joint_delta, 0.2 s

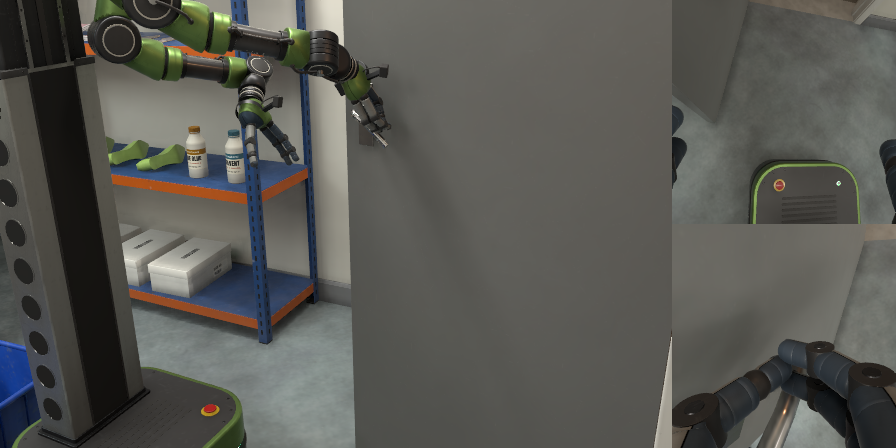R joints -47 39 37 60 -33 79, 552 357 1000, 38 35 -86, 21 -93 -29, 0, tips 0 -4 144, 12 5 146, -12 4 146. L joints 56 -25 102 50 -109 24, 306 278 915, 52 -19 -83, -6 -98 19, 126, tips 0 75 145, 12 -74 147, -12 -74 147. Torso joints 816. Camera 1183 -1033 1342, -45 82 -35, 88 47 -3

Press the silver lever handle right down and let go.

R491499480518526480500t500501500i500499499m500501500
